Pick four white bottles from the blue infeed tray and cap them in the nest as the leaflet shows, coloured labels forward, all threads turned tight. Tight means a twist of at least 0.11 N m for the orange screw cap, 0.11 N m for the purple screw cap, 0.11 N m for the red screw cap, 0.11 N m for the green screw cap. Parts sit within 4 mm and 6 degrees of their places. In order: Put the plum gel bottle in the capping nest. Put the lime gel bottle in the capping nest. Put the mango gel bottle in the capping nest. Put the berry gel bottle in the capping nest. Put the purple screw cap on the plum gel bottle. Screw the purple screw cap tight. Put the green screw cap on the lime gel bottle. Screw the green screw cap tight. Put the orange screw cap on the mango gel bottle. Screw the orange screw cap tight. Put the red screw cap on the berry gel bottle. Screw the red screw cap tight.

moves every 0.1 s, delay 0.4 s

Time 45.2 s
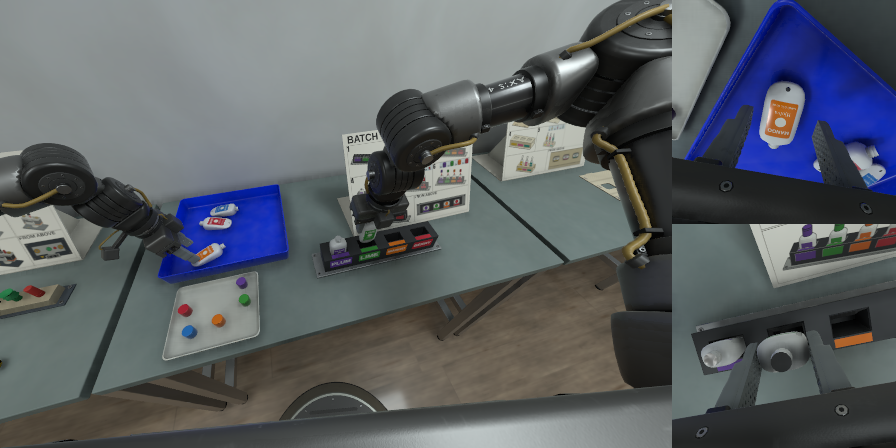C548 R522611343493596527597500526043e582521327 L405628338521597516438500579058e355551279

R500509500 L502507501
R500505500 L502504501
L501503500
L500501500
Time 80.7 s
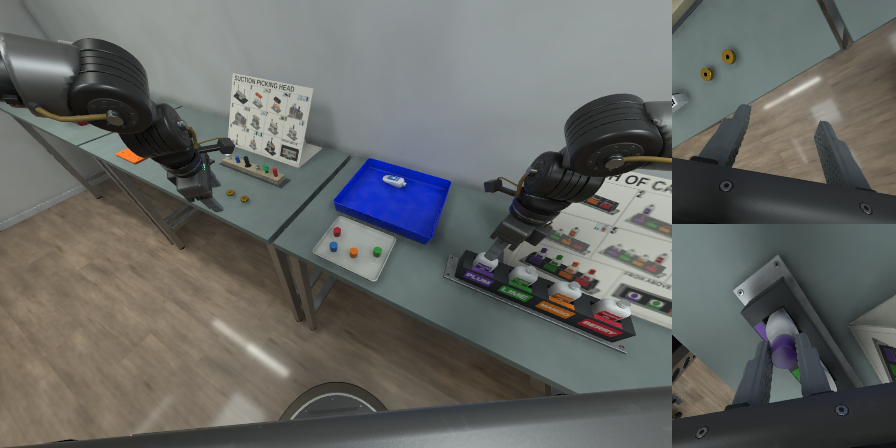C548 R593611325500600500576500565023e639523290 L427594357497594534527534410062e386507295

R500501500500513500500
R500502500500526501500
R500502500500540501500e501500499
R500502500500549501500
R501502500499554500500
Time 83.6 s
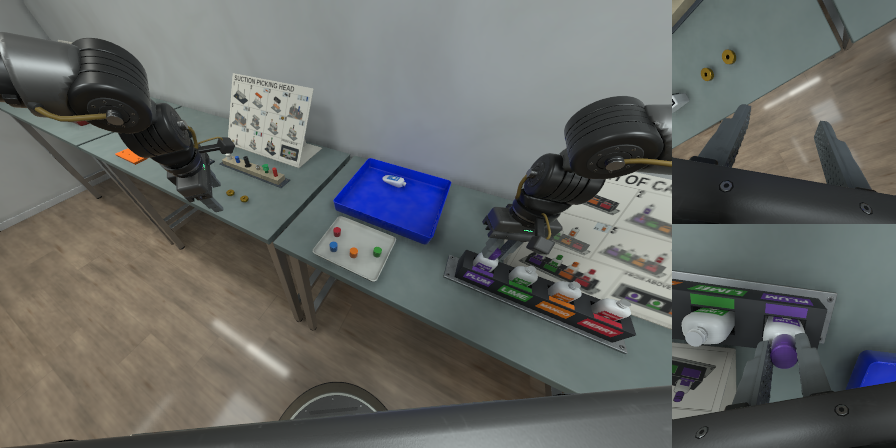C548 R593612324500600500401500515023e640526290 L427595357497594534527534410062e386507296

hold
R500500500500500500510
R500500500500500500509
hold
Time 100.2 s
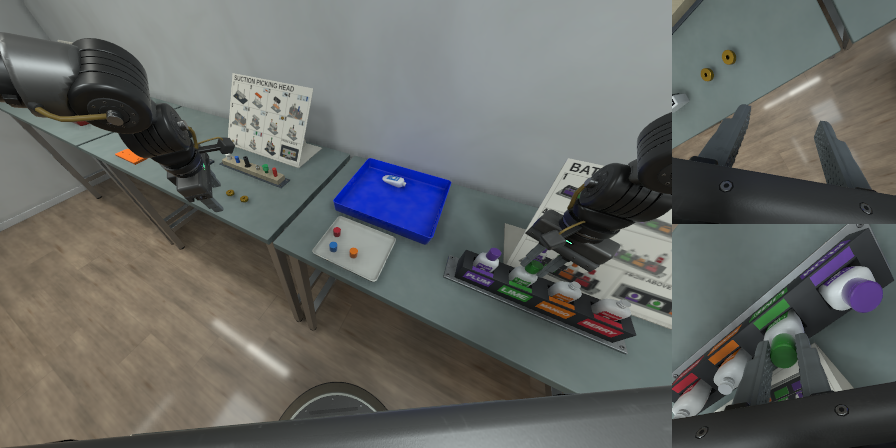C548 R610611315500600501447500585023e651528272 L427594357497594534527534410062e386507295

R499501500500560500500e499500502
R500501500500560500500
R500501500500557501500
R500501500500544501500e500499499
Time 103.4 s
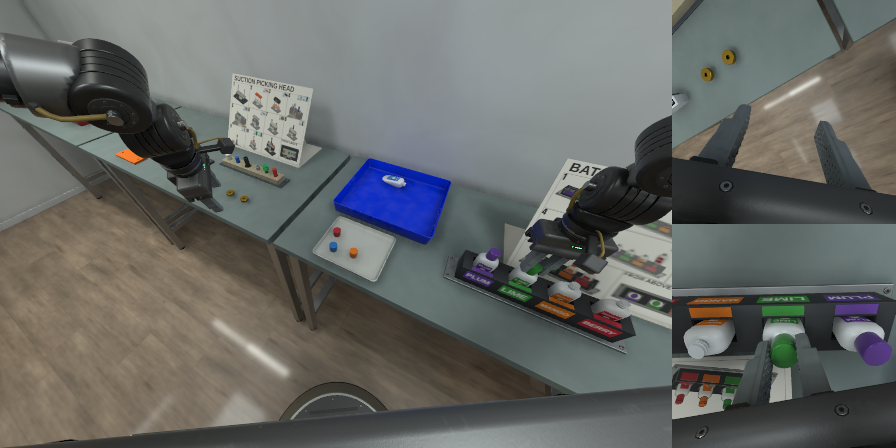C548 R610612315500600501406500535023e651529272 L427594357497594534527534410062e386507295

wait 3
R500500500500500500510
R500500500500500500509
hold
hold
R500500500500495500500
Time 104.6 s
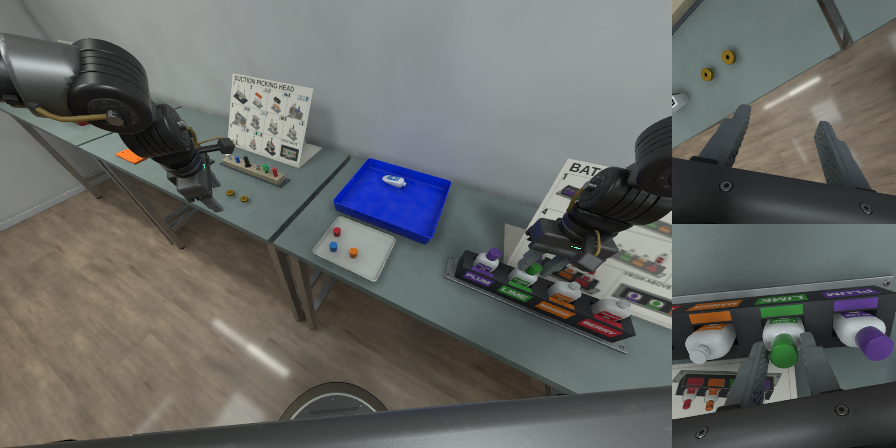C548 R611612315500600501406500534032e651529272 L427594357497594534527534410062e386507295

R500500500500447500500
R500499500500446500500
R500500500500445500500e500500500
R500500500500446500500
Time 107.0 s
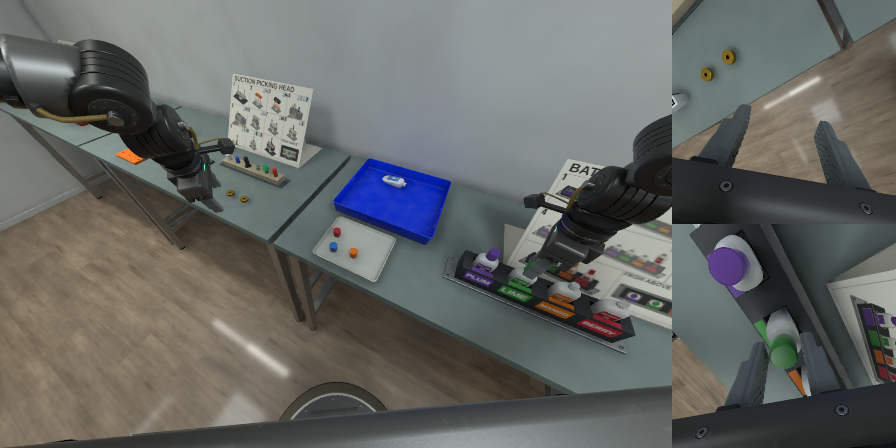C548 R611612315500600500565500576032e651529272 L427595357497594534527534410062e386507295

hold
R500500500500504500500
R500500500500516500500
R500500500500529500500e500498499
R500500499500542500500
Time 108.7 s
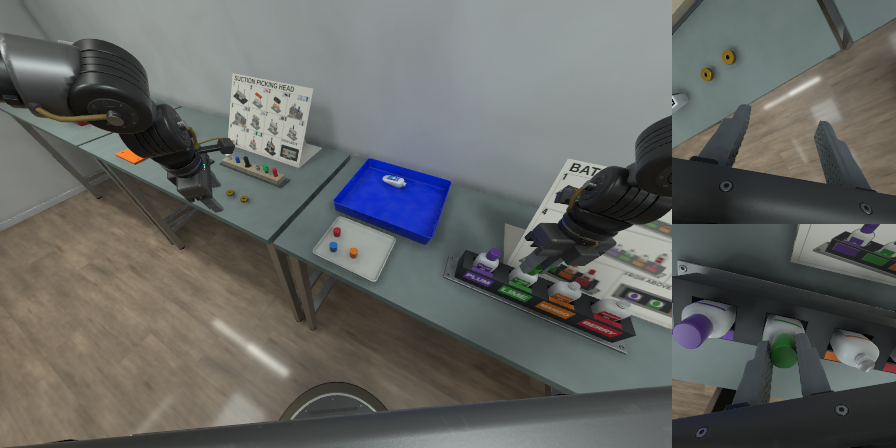C548 R611612315500600500598500482023e651529272 L427595357497594534527534410062e386507295

R500500500500553500500e499498501
R500500499500554500500
R500500499500553500500
R500500499500553501500
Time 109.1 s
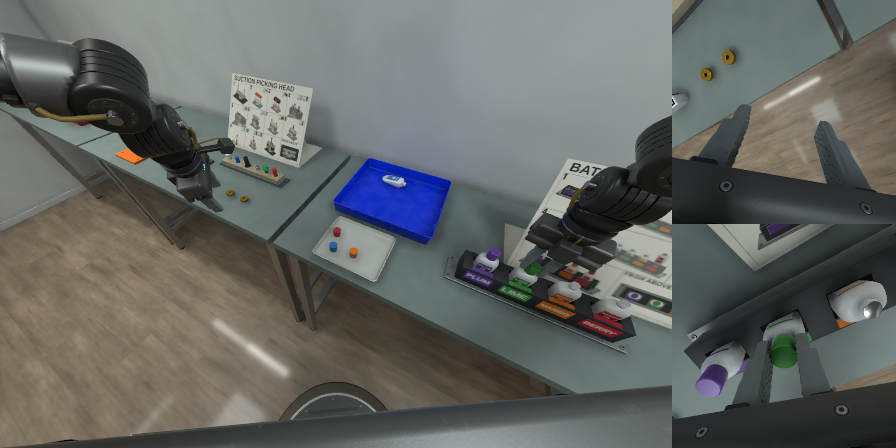C548 R610612315500600500559500419023e651529272 L427594357497594534527534410062e386507295

R500500499500554501500e499500500
R499500499500554501500
R499500499499551500500
R499500500499540500500
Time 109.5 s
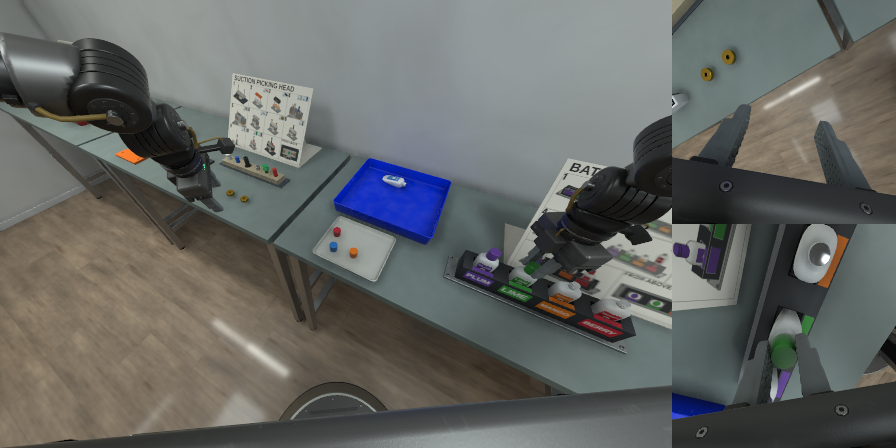C548 R611612315501600501485501401023e651530272 L427594357497594534527534410062e386507295

R499500499499530501500e500499500
R499500499500524501500
R500500499500521501500
R500500499500520501500
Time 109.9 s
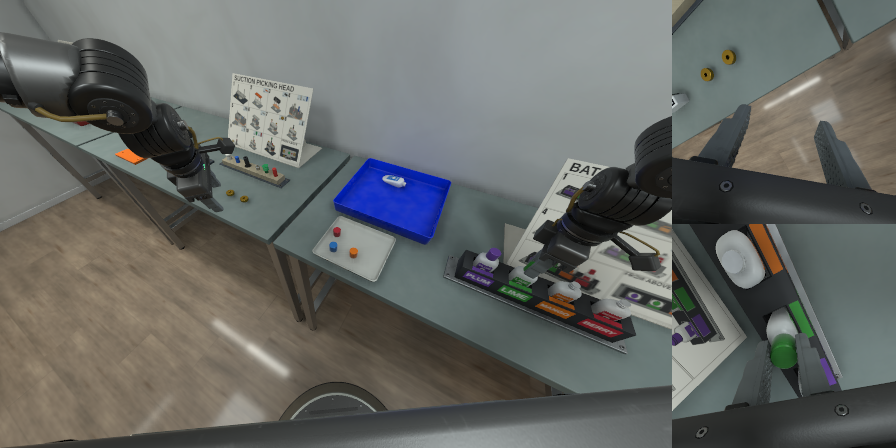C548 R611612315501600501422501438023e651530273 L427594357497594534527534410062e386507295

R499500500500517500500
R499500500499513500500
R500500500499508500500
R500500500500497500500
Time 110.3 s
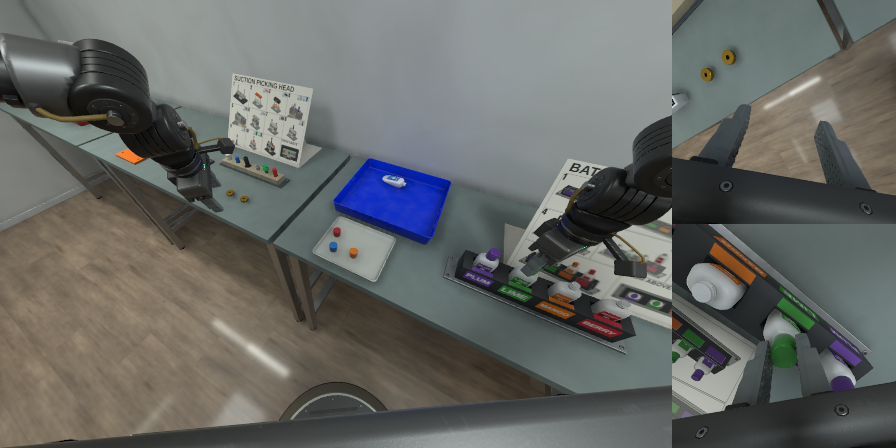C548 R611612315500600500405500468023e651530272 L427595357497594534527534410062e386507295

hold
hold
hold
hold
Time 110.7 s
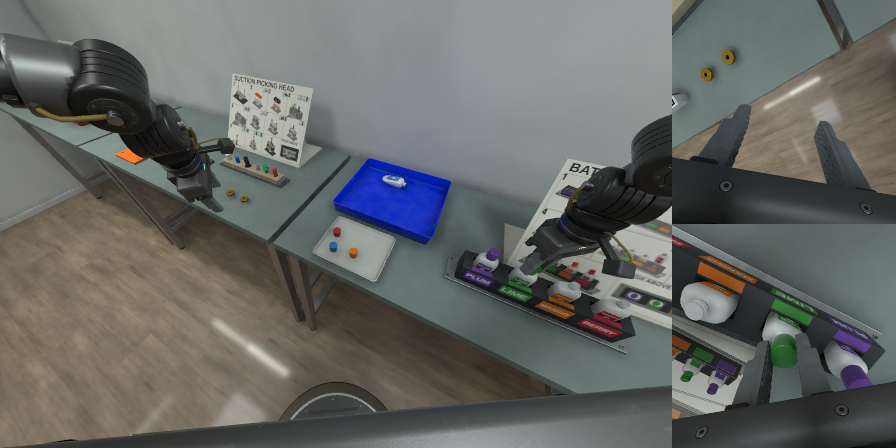C548 R611612315501600500402501483023e651530273 L427595357497594534527534410062e386507295

R499499500501500500519
hold
R500499500500500500500
hold
R500499500
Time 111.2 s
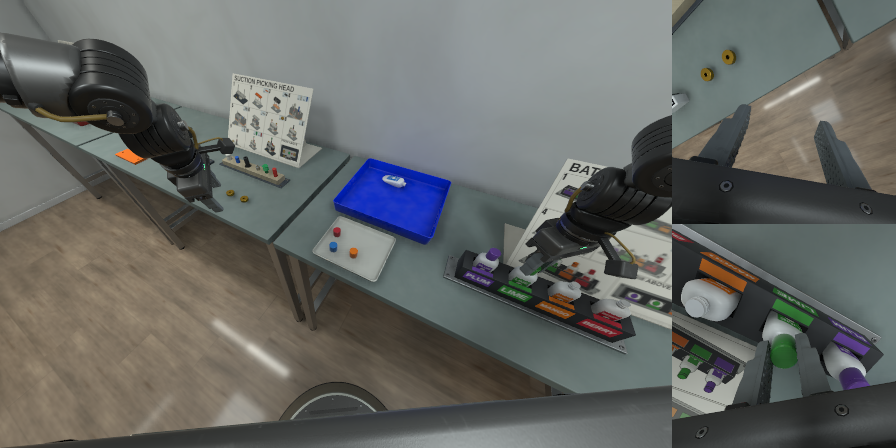C548 R611612315501600500402501478023e651530272 L427595357497594534527534410062e386507295

R500495500
R498488501500498500500
R495480504501492500500
R489474509503484499500
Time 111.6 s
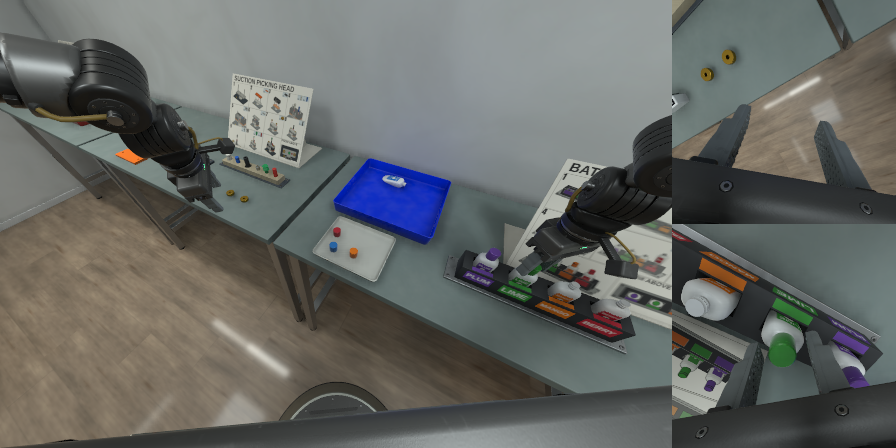C548 R611612315501600500402501478042e651530272 L427595357497594534527534410062e386507295

R479474517505473498500e486475512
R468479524507464497500e480472520
R459487531509456496500e475474528
R453495535511452495500e472479533
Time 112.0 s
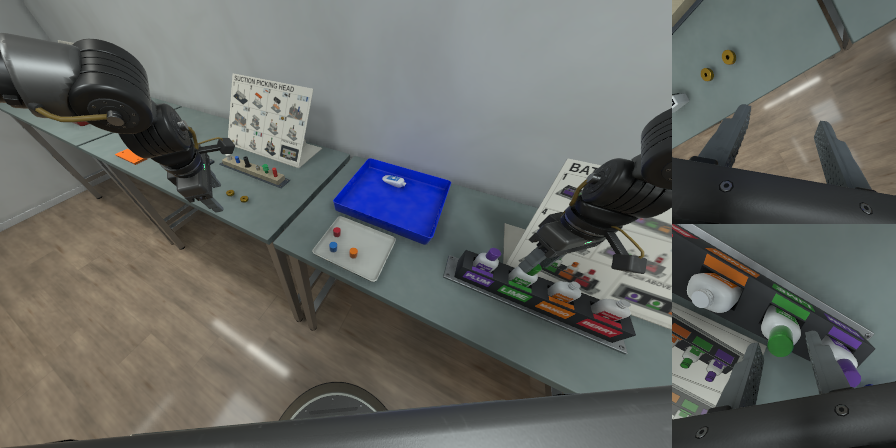C548 R609606316500600502404501471042e650526273 L427595357497594534527534410062e385507295

R450502534511450493500e468483537
R449506530510451491500e464488539
R446509527509450489500e458490542
R445511523507452488500e455493542
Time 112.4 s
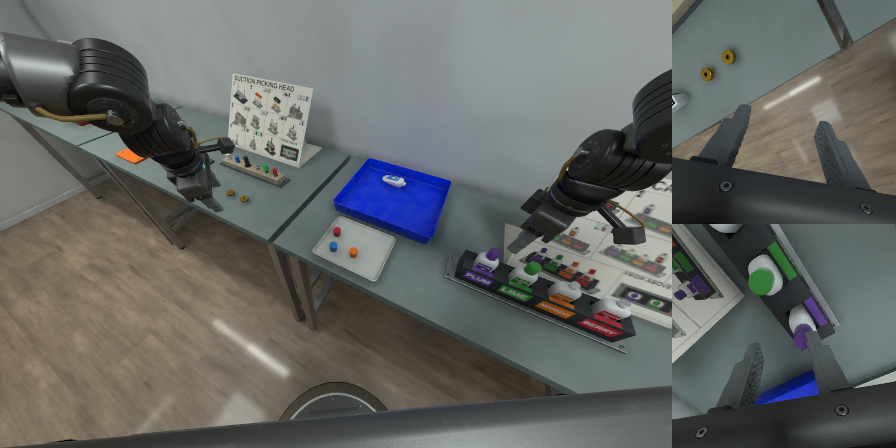C548 R595598327502599514435511425042e640515284 L427594357497594534527534410062e386507296

R444513519504451487500e450496541
R444514515501452487500e448499538
R444516511497452488500e446502534
R444517506494452488500e445504531
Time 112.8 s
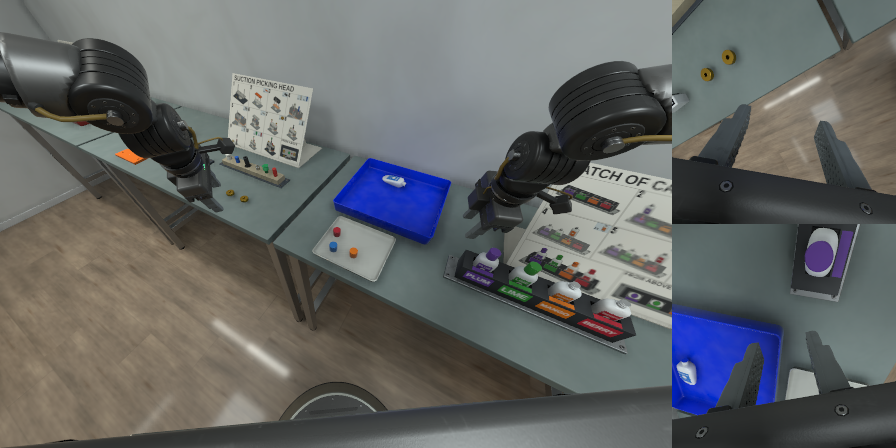C548 R573601339501596527502527404042e622510302 L427594357497594534527534410062e386507295

R445519502492451489500e445508527
R444521498490451491500e444511523
R447524496489451492500e445514520
R450526494489452494500e447517517
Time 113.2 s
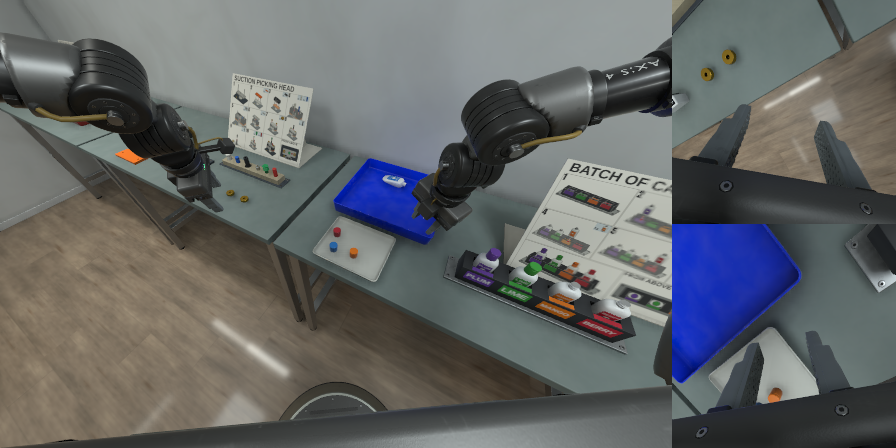C548 R549607345499597526569519430042e599510317 L427595357497594534527534410062e386507295

R458526494491457496500e455517512
R468524494493464498500e463516508
R480518496496475499500
R489512498498485500500
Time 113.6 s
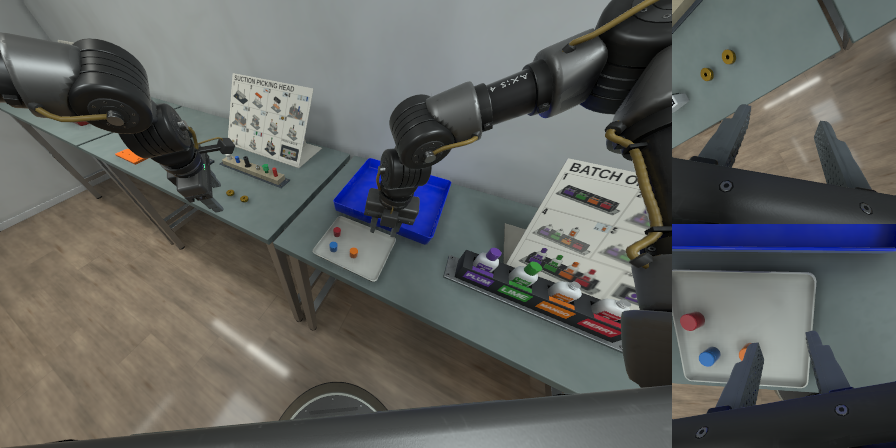C548 R526617344500600510600501492042e575516325 L427595357497594534527534410062e386507295

R496506499
R499501500500498501500
hold
hold
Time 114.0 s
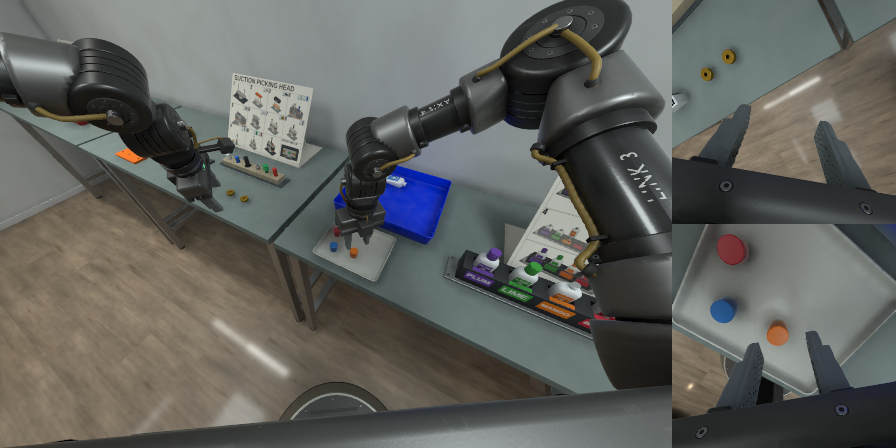C548 R514626342501600501593499537042e563521328 L427594357497594534527534410062e386507295

R500505500500501500495
R500510500
R500516500
R500518500
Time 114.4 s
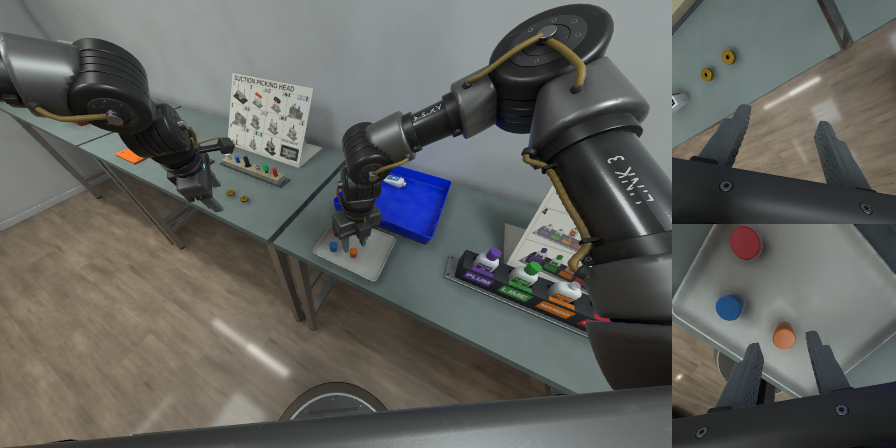C548 R514627342500600500591500541042e563521328 L427594357497594534527534410062e386507295

R500515500
R500510500
hold
hold
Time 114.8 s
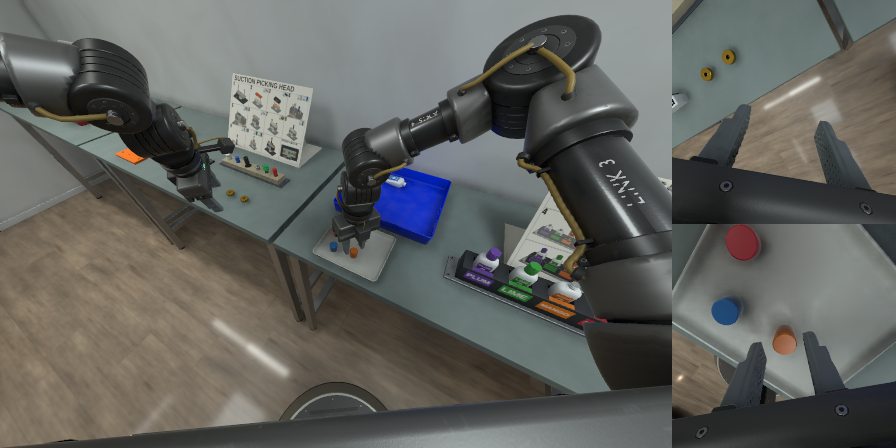C548 R514632342500600500592500540037e562526330 L427594357497594534527534410062e386507295

hold
R501500500500500500463
hold
hold
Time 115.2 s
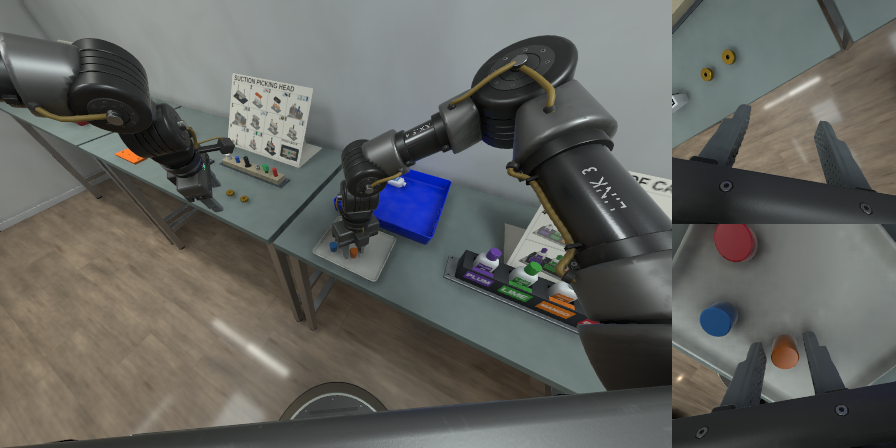C548 R513635342500600500592500540037e562528330 L427594357497594534527534410062e386507295

R500500499
hold
hold
hold
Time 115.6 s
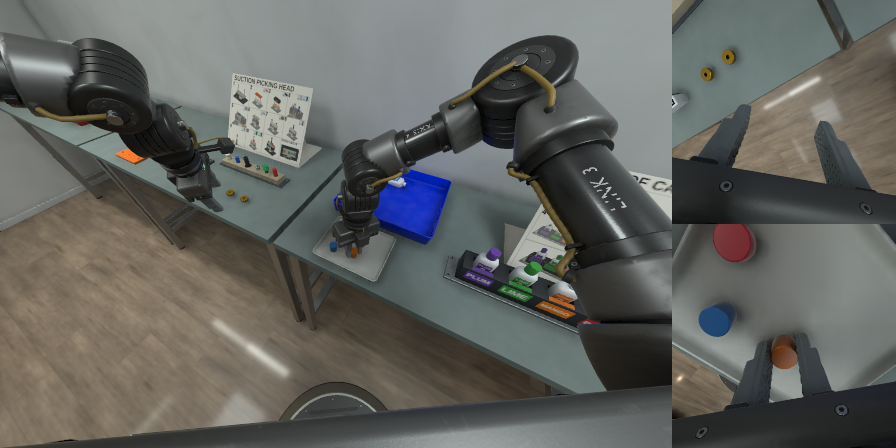C548 R514635342500600500592500540023e562528330 L427594357497594534527534410062e386507295

hold
R501496499
R503491498500500501500
R510484493501502504500
R519480487502504509500
R530479480502504515500e571488489
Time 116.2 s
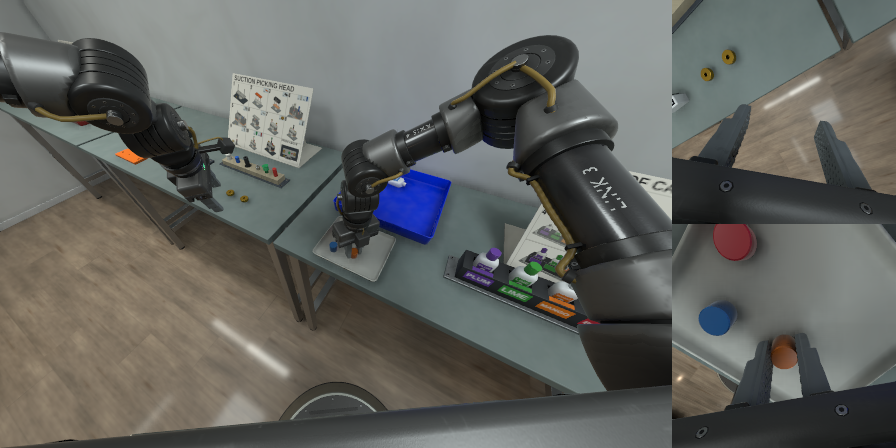C548 R514635342500600500592500540023e562528330 L427594357497594534527534410062e386507295

R539480474502504521500e593497480
R542483470502504525500e608510468
R542485469502503527500
R542486469500502527500
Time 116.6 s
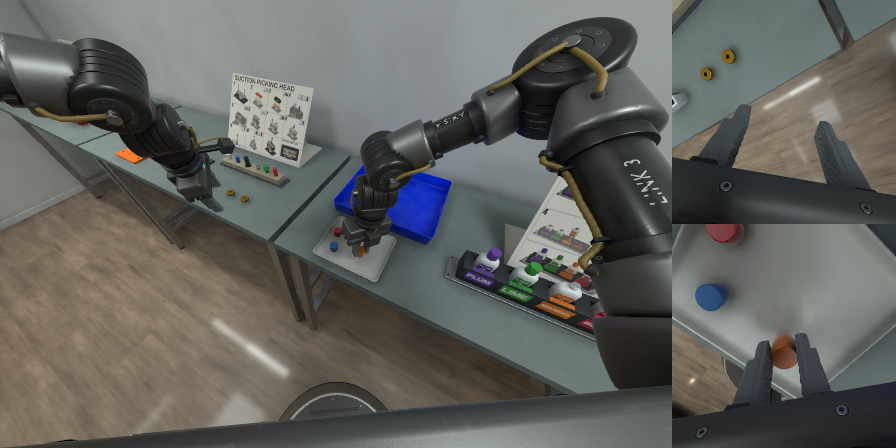C548 R523626336484599504592513536023e580523327 L427595357498594534527534410062e386507295

R543487469499502527500
R546487469498502526500
R547488468497502524500
R548488468494504519500e549543401
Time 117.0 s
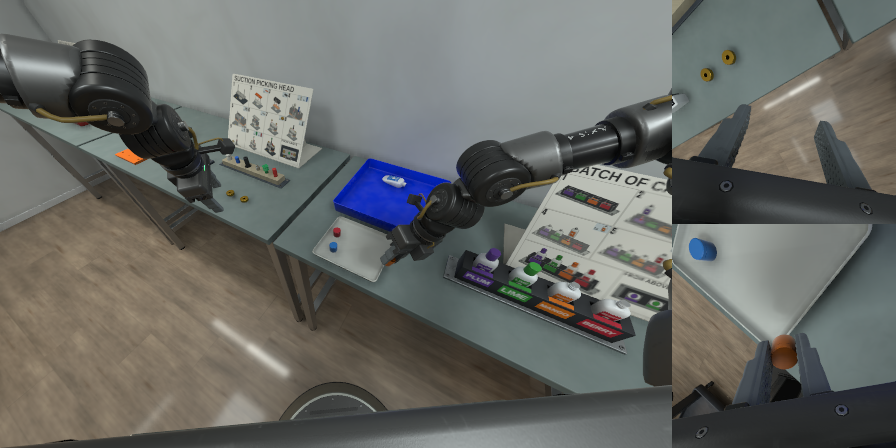C548 R538621324453588507585542533023e625531309 L427595357497594534527534410062e385507295

R551489468492505514500e531537406
R553491470490507507500e517527418
R554492470488509502500
R555493472487512495500
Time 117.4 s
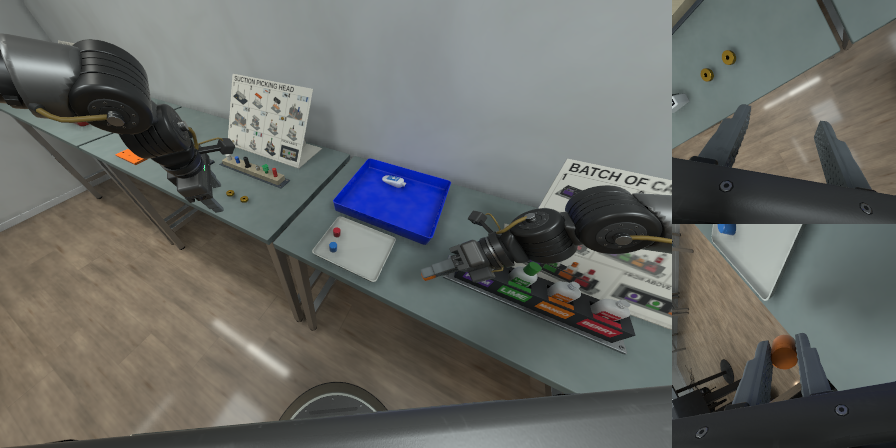C548 R561614310425566507565571525023e656550268 L427594357497594534527534410062e385507295

R557493473485514489500
R559494475484517483500
R561494477484519479500e499488478
R554494483486518479500e499479488
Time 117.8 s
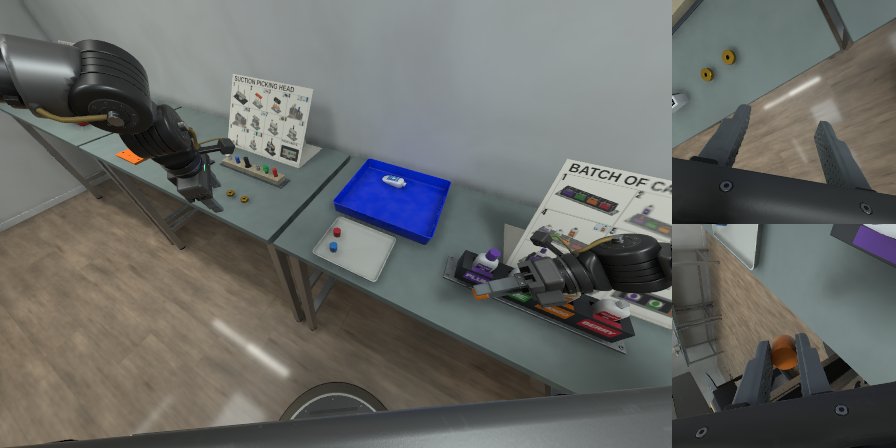C548 R581612299425565508566575507023e660561235 L427595357497594534527534410062e385507296

R543494490488515482500e501477500
R535494495490514484500e500474504
R533495497492513485500e500468502
R529494502493512486500e499465508
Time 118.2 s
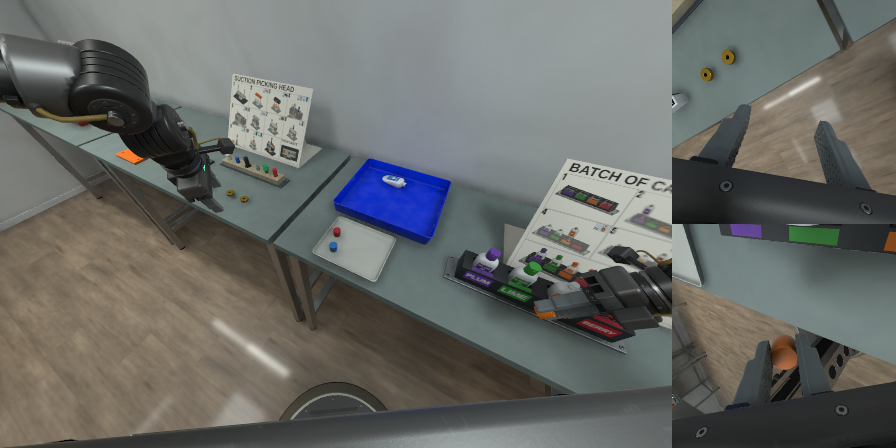C548 R605609289446584510580555475023e659558223 L427595357497594534527534410062e386507296

R523493509494512487500e499467517
R519494513494512487500e500471522
R519493514495512487500e498470522
R516493515495511488500e497471525
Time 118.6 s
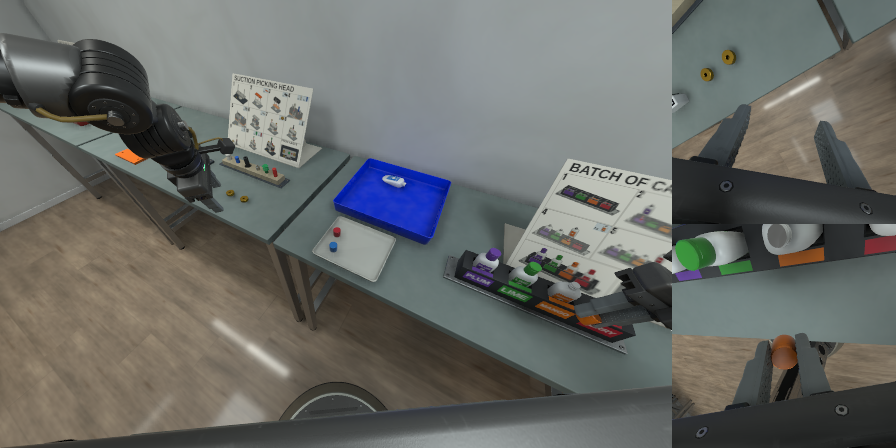C548 R619606287467594508582533454023e659546224 L427595357497594534527534410062e386507296

R510495518496510490500e496476530
R505496521497509491500e496481532
R503496522498509492500e494481531
R501497520498509493500e492479529
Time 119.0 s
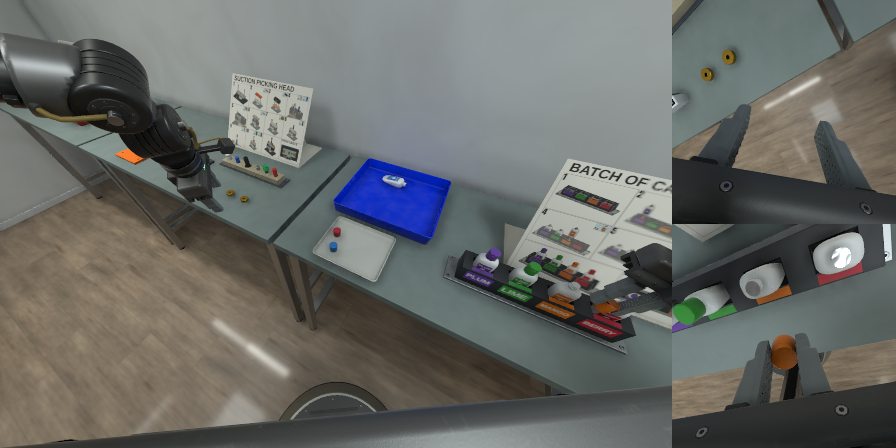C548 R627603293485599504577514438023e658533234 L427595357497594534527534410062e386507295

R499498518499507495500e489474524
R498499513500504497500e491479516
hold
hold
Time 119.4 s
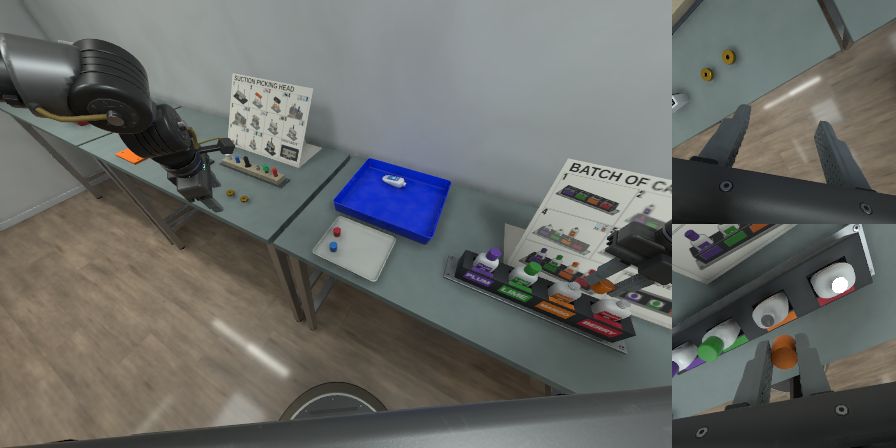C548 R628602302497600501569502428023e656525247 L427595357497594534527534410062e386507295

hold
hold
R500501500
R500507501e497496503
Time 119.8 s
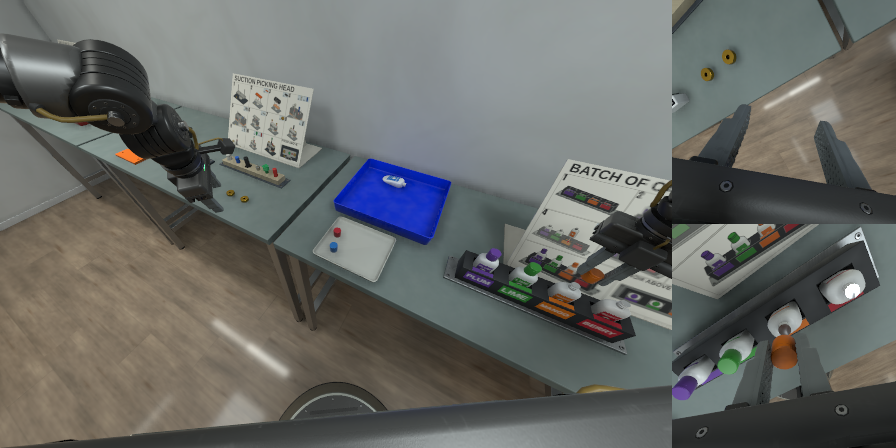C548 R628602305500600501567500426023e654520251 L427595357497594534527534410062e386507295

R500514501e496493505
R501518500e496494506
R501519500500500500500e497496506
R501515500e499500505
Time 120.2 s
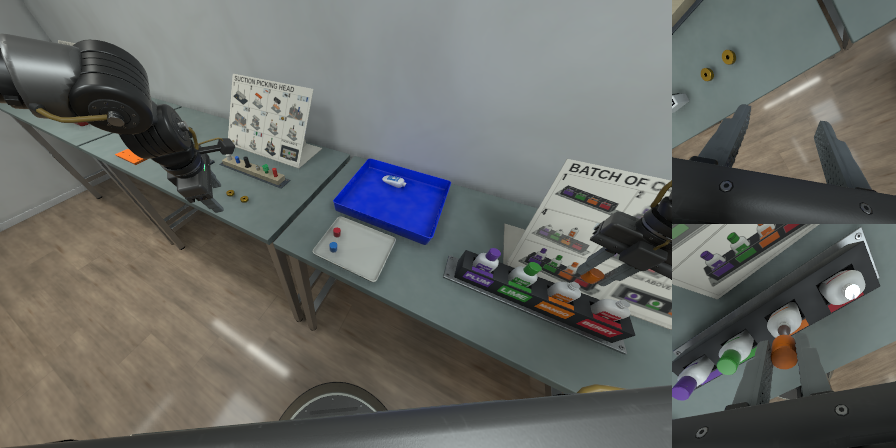C548 R628603305500600501567500426023e653519251 L427595357497594534527534410062e386507295

R500509500500502500500e501503503
R500504500500513500500e501503501
R500502500500526500500e501503500
R500502500500540500500
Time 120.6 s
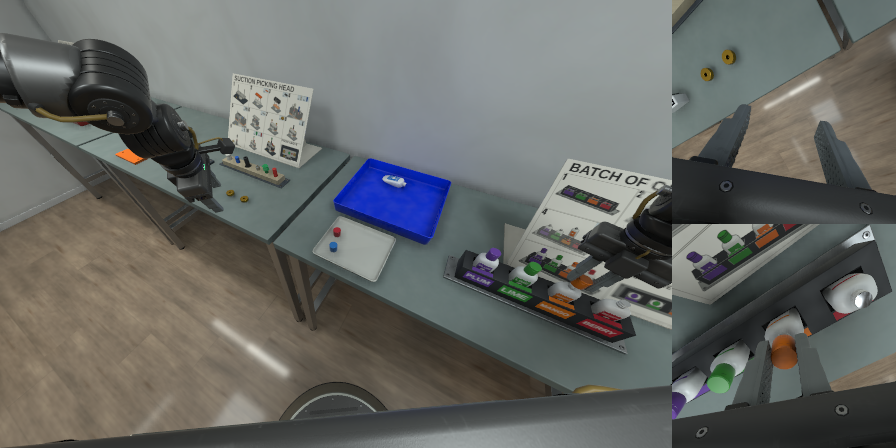C548 R628610305500600500567500426023e652517254 L427595357497594534527534410062e386507295

R500502499500551501500
R500502499501556501500
R500502499501557500500
R499502499500557500500e498494501
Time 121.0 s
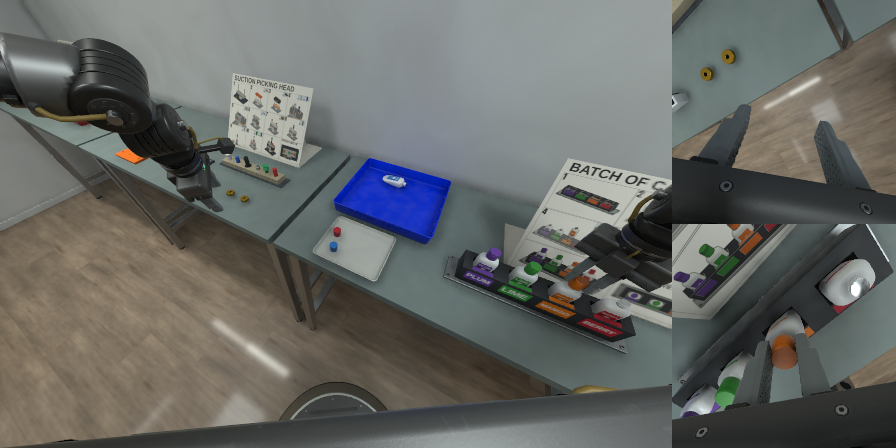C548 R629610306501600500538500407023e652518254 L427594357497594534527534410062e386507296

R499502499500556501500e495488502
R499502499500557501500
R499502500500557501500
R499502500500558501500
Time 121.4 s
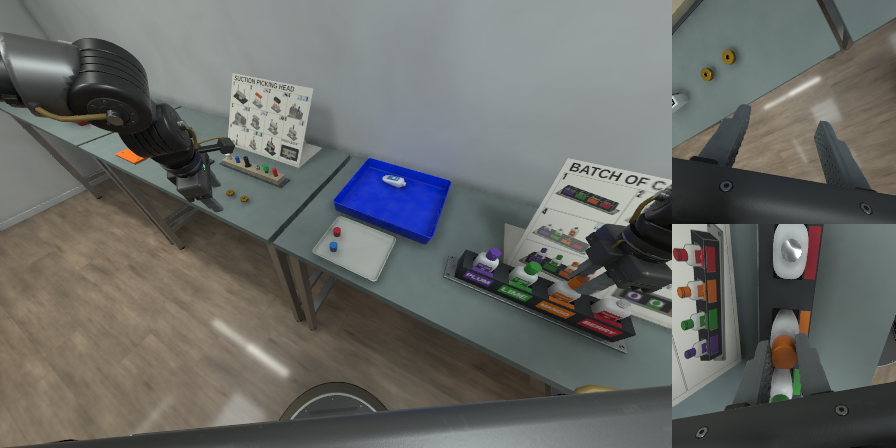C548 R629611305501600501459501409023e652518254 L427594357497594534527534410062e386507296

R499502500500557501500
R499502500500557501500
R499502500500555500500
R499502501500546500500
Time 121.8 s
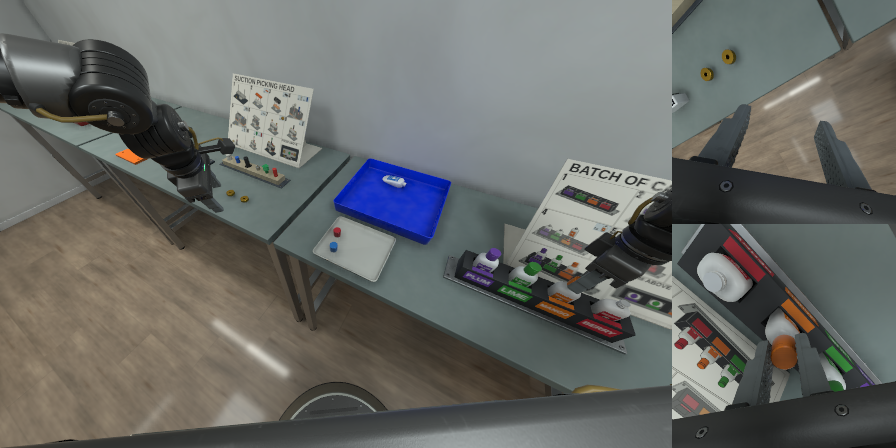C548 R628611305500600500405501468023e652517254 L427595357497594534527534410062e386507296

R499502501500535500500
R500502500501520501500
R500502500
R500502500500502500500
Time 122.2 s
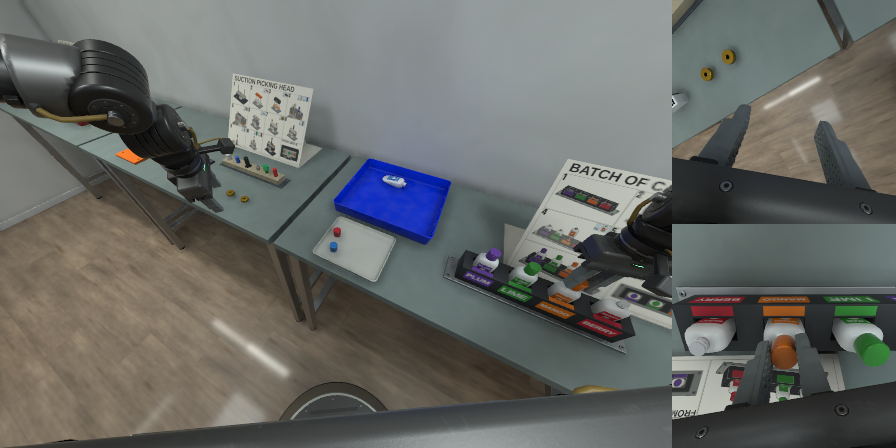C548 R628611305501600500409501542023e652518254 L427595357497594534527534410062e386507296

hold
hold
R500500500
hold
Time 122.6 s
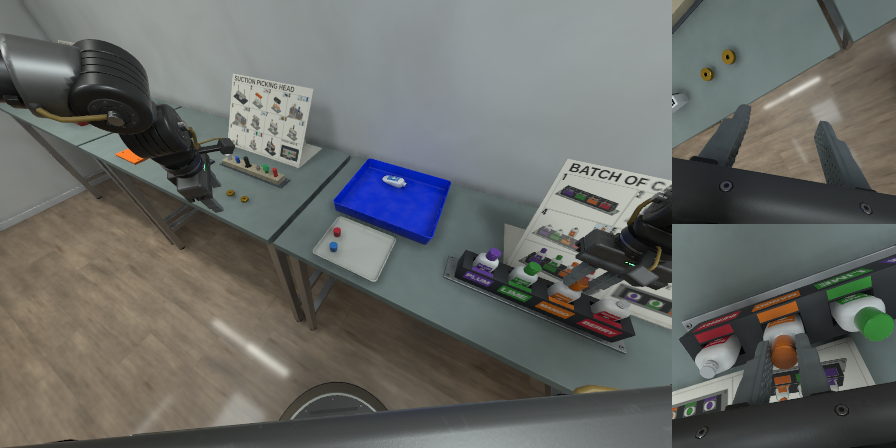C548 R628611305500600501418500558023e653519254 L427595357497594534527534410062e386507296

hold
hold
R500500500500500500510
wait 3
R500500500500499500500
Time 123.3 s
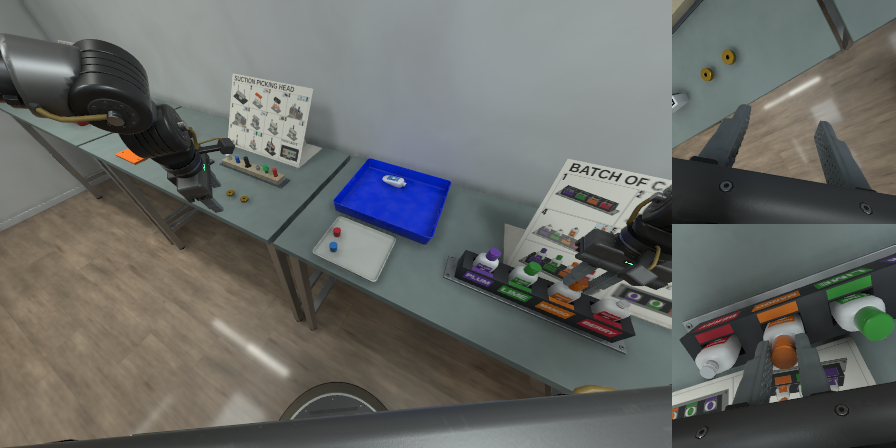C548 R628611305500600500418500558023e653519254 L427595357497594534527534410062e386507295

R500500501500489500500
R501500501500476500500
R501500501500461500500
R500500501500448500500
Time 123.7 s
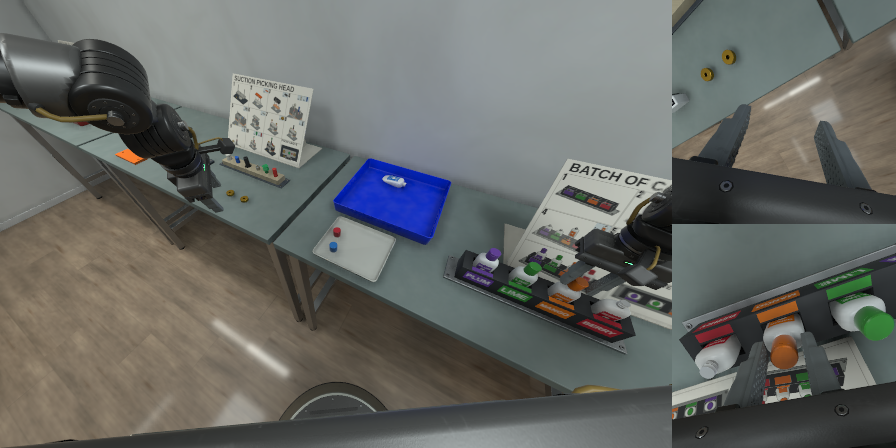C548 R628611305500600500418500557033e653519254 L427595357497594534527534410062e386507295

R500500500500442500500
R500500500500441500500
R500500500500441500500
R500500500500440499500
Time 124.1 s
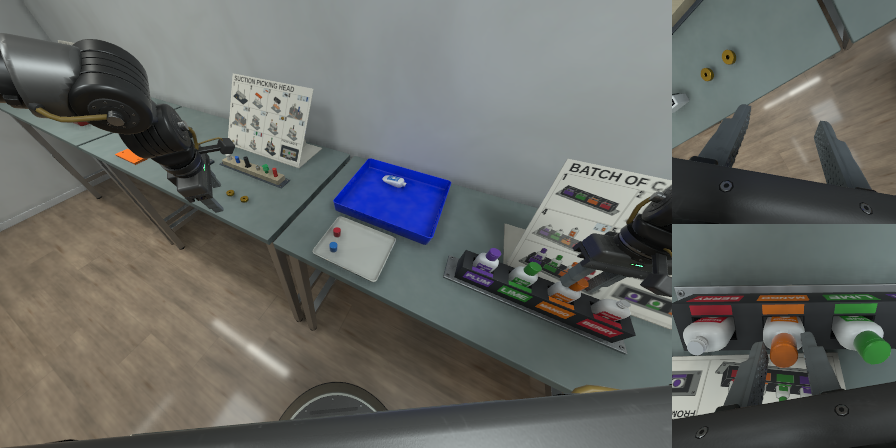C548 R628611305500600500400500508033e652518254 L427595357497594534527534410062e386507295

R500500500500440499500
R499500500500440500500
R500500499500441500500
R500500500500440500500
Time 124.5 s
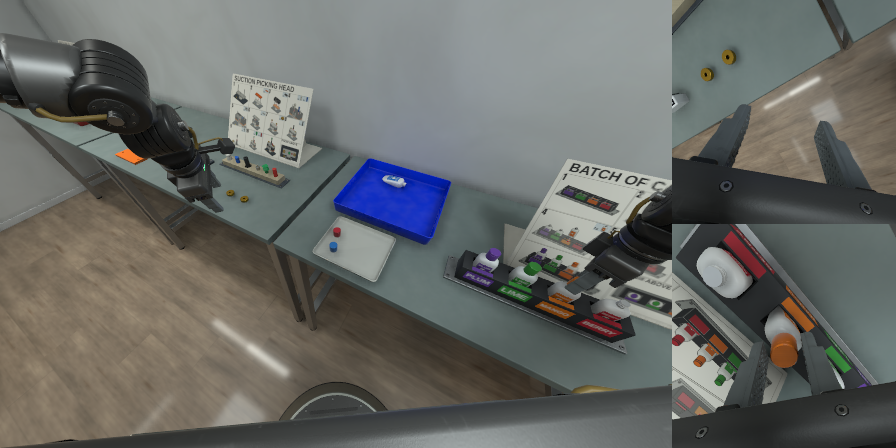C548 R628611305500600500429500429033e652517254 L427595357497594534527534410062e386507295

R500499500500440500500
R500499500500441500500
R500500500500441499500
R500500500500440499500
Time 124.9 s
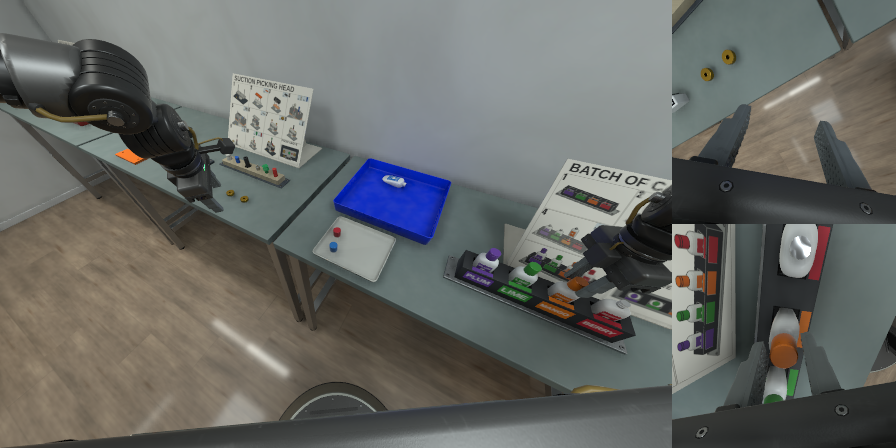C548 R628611305500600500509500400033e651516254 L427595357497594534527534410062e386507295

R500500500500440500500
R500500500500440500500e498495499
R500500500500441500500
R500500499500440500500
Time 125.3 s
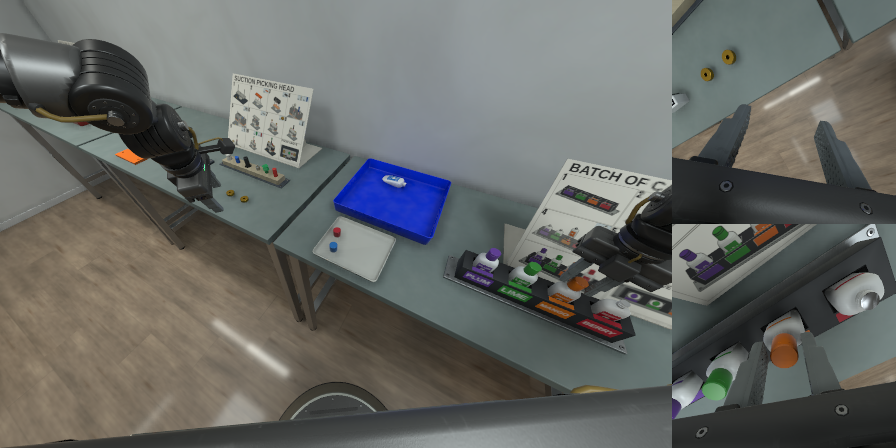C548 R628611305501600500581499442033e651515255 L427595357497594534527534410062e386507295

R499500500500441500500
R500500500500440500500
R500500500500441500500
R500499500500441500500
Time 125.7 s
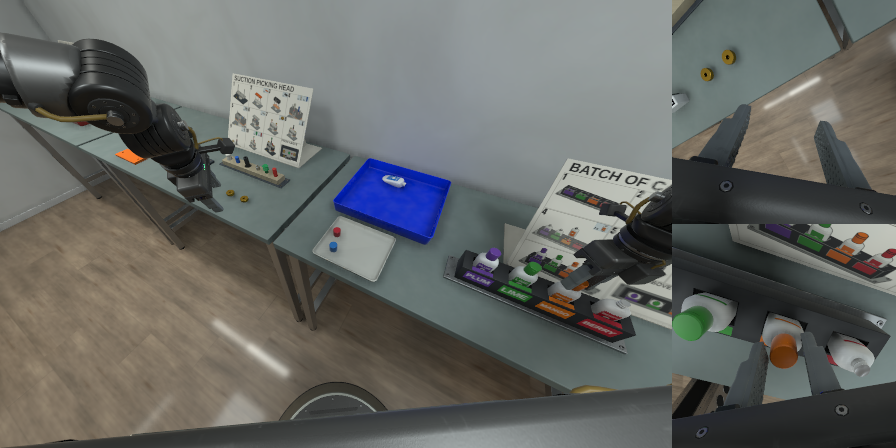C548 R628611305500600500597500525033e650513255 L427595357497594534527534410062e386507295

R500500500500440500500
R500500500500441499500
R500500500500450499500
R500500500500460500467
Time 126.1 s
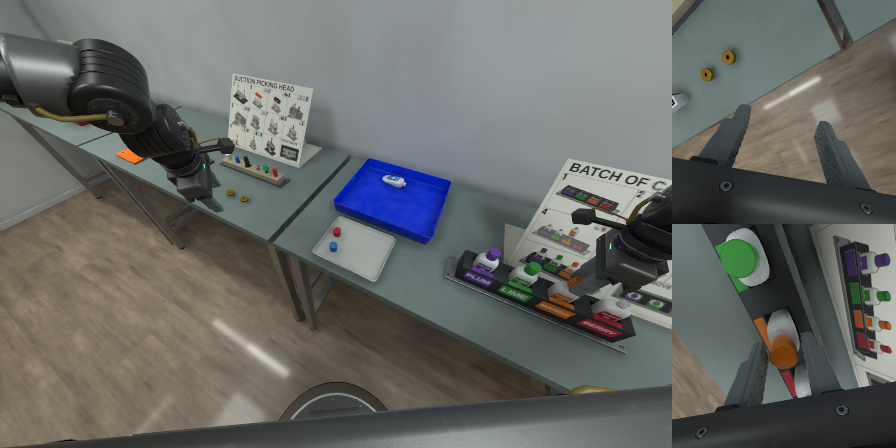C548 R628611305500600501544499590033e649512255 L427595357497594534527534410062e386507295

R500500499500476500500
hold
hold
hold
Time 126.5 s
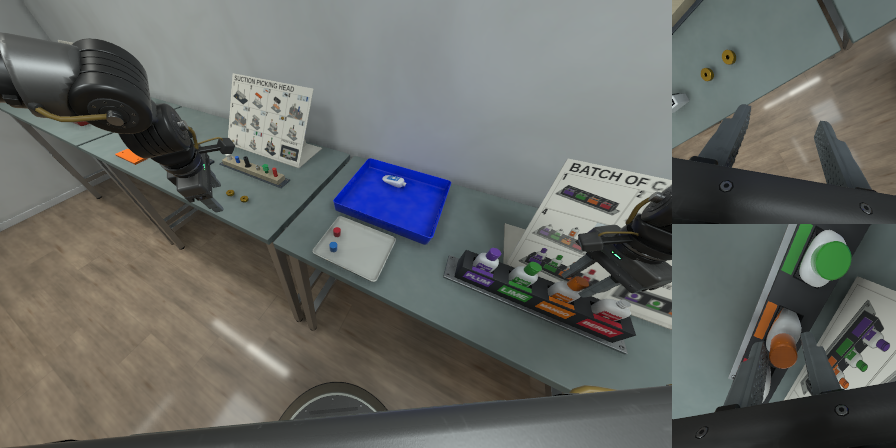C548 R628611305500600501472499596028e649511255 L427595357497594534527534410062e386507295

R500499500500510500500
R500499500500523500500
R500500500500538501500
R499500500500550501500
